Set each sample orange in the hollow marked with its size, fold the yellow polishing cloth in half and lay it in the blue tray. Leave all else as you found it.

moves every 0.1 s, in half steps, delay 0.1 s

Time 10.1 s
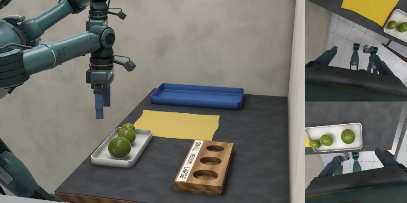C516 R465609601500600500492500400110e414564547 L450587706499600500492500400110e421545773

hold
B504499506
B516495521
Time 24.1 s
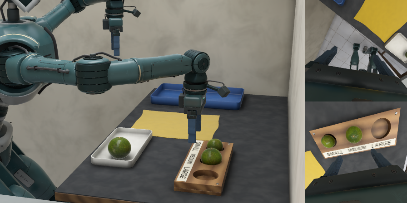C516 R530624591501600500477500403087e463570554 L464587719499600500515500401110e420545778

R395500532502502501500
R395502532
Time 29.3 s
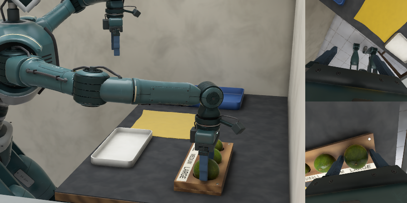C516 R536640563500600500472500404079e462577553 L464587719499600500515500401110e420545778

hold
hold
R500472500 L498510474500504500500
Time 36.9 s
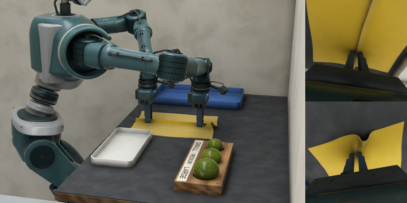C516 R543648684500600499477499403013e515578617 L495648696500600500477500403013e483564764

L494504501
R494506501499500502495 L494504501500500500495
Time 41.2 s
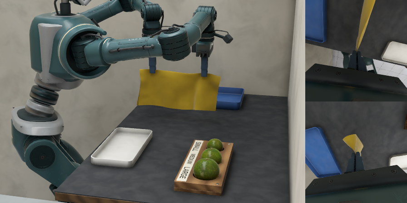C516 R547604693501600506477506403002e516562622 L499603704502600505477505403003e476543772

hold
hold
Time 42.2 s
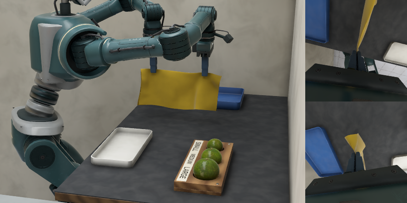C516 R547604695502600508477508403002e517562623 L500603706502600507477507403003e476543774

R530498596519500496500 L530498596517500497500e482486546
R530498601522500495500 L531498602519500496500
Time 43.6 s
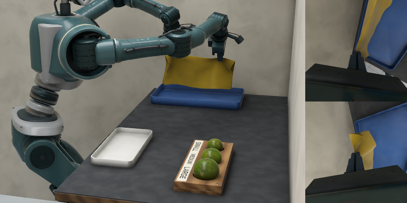C516 R571605770514581558480559422002e522571677 L524604783513584552479554418003e462541803

R518548553515500495500 L516546551513500494500
R508556517 L506556513
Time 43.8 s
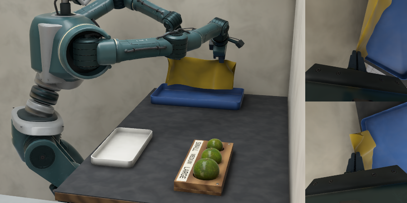C516 R574610780516575564481566427002e519574685 L527609793514580558480560422003e462543805

R498558484 L498560482
R494556462 L491558463
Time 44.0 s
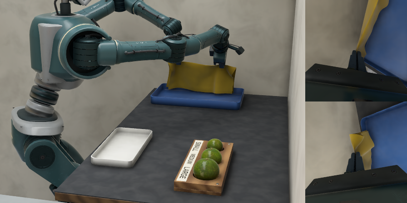C516 R574616781517574565482568429002e518578688 L527615794515579559481561423003e463546806

R489556455497500501500 L488554456
R486552452494500501500 L489550452497500501500e524518475
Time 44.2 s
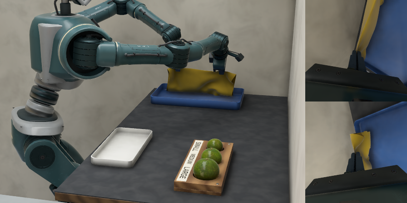C516 R574622777517574565482567429002e520582681 L526621789516579559481561424003e466549804

R487544451494500501500 L488546449
R487544446493500503500 L486544445497502501500
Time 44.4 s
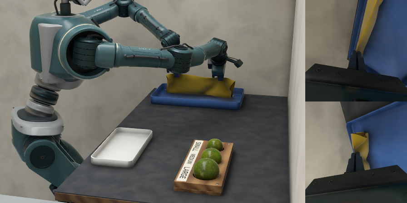C516 R572628771517575564481566427002e522584675 L525627784515579559481561423003e469551801

R487542446493500503500 L486542445497502501500
R485540450493500503500 L486538448496500502500
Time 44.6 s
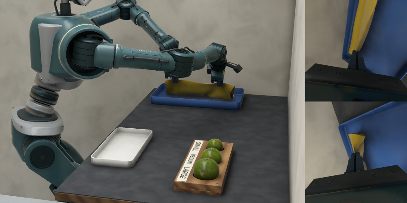C516 R571632765516577562481564426002e523586669 L523631778516580558480560423003e471554798

R489534452493500503500 L489534452
R488530456493500503500 L488532456497500501500
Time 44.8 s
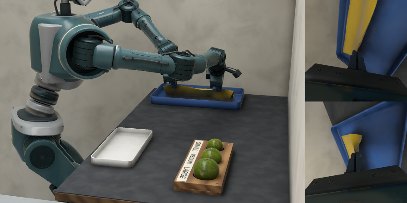C516 R569636760516578560480562424002e523588663 L522635772515581557480559422003e474556795

R489528459494500501500 L489528459
R490526465494500501500e501498472 L491524463497500501500
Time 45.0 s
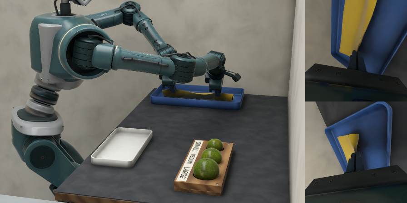C516 R568639756515580558480560423002e524589659 L521638769515581557480559422003e475559793

R494522470494500501500 L493522467497500501500
R498512482 L496514481
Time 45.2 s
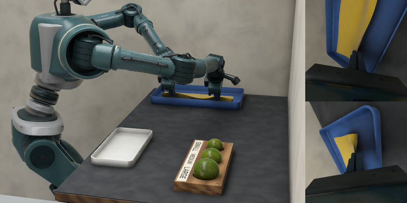C516 R567642752515581557479558422002e524589655 L519641764514582556479558421003e477561790

hold
hold
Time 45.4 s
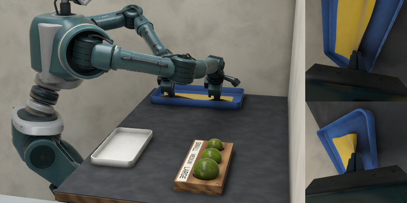C516 R567644750515582556479558421002e524589653 L519643762514582556479557421003e478562789

hold
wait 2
R500498500 L501498503
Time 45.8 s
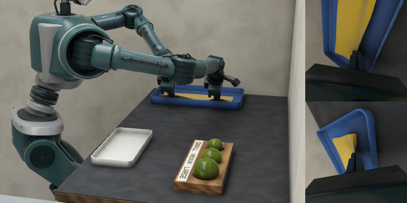C516 R567644750515582556479558421002e524589653 L519643762514582555479557421003e478562789

hold
hold
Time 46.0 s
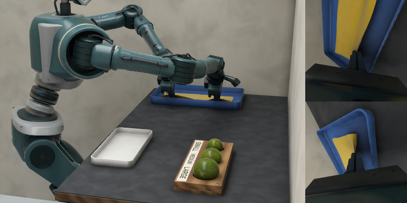C516 R567643750515582556479558421002e524589653 L519642762514582555479557421003e478562789

hold
R500500500500500500516 L500500500500500500516
hold
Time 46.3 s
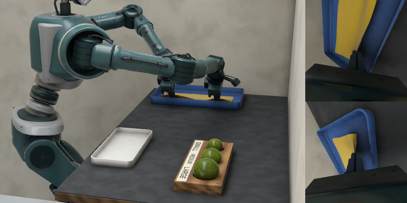C516 R567643750515582556479558421002e524589653 L519642762514582555479557421003e478562789

hold
hold
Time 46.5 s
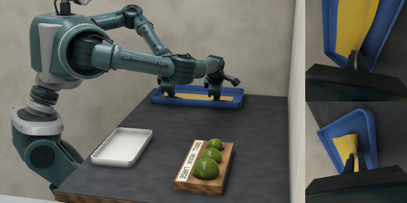C516 R567643750515582556479558421016e524589653 L519642762514582555479557421015e478562789

R499488494 L497488493
R495468482 L495468482e498478492
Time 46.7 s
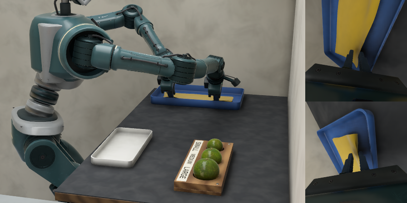C516 R567643750515582556479558421018e524589653 L519642762514582555479557421019e478562789

R493450471499500502500 L493450471e498468484
R491442466497500501500 L493442464497500501500e497468486
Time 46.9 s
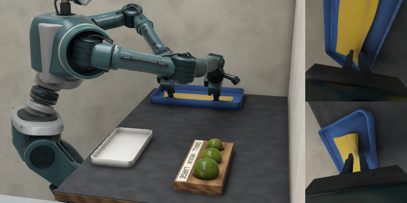C516 R566641749515582556479558421018e524587651 L519640762514582555479557421019e478560788

R490438460492498502540 L489440459493500503540e495468489
R487434451485498505540 L485434450486500503540e493466493
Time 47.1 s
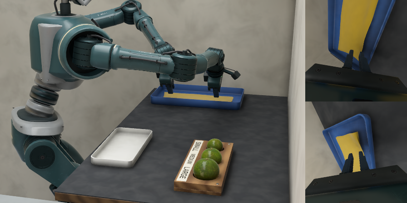C516 R565634745515582555479557421018e524584647 L518633757515582555479557420019e477556787

R484428441480500506540 L484428441480500506540
R484428437477500506540 L484428437476500508540
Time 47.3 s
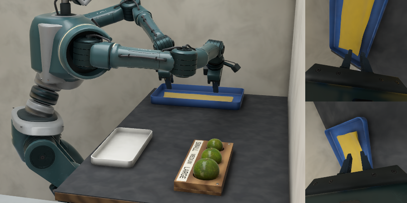C516 R564626739513585551479552418030e524579644 L516626752514585551479553418030e476552786

R485436442477500506536 L487436444477498506536
R488452456482500505500 L490452457483498503500
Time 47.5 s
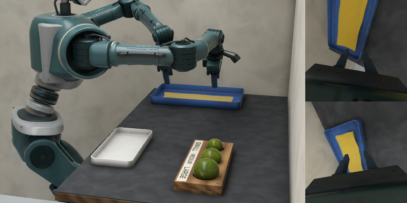C516 R562618732512589543478545414048e523574641 L514617745511590543477544413048e475550786

R491470473488500504500 L493470474489500502500
R498486489 L497486486
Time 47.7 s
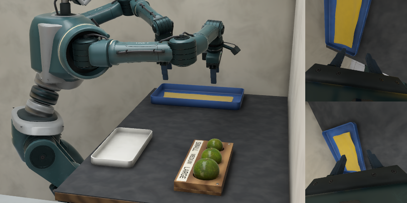C516 R561613727510592537477539411066e523570639 L513612740510593537477538410066e475548785

R501498498
hold
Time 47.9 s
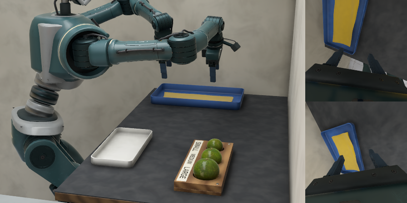C516 R560611726509593535476536410075e523568639 L513610738509593535477536410075e475548785

hold
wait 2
R500502500
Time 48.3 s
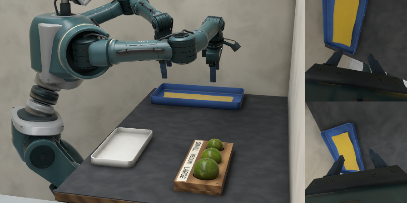C516 R560611726509593535476536410075e523569639 L513610738509593535477536410075e475548785

hold
hold
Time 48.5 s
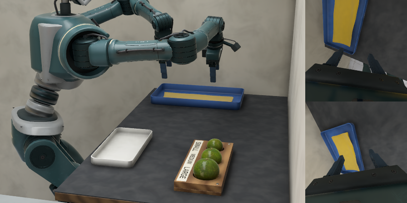C516 R560611726509593535476536410075e523569639 L513610738509593535477536410075e475548785

hold
hold
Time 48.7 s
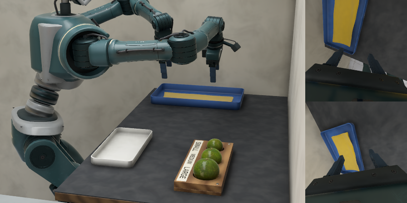C516 R560611726509593535476536410075e523569639 L513610738509593535477536410075e475548785

hold
hold
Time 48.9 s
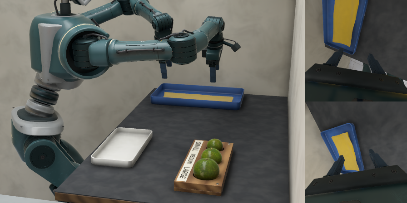C516 R560611726509593535476536410075e523569639 L513610738509593535477536410075e475548785

hold
hold
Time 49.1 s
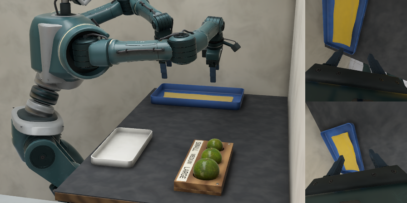C516 R560611726509593535476536410075e523569639 L513610738509593535477536410075e475548785

done
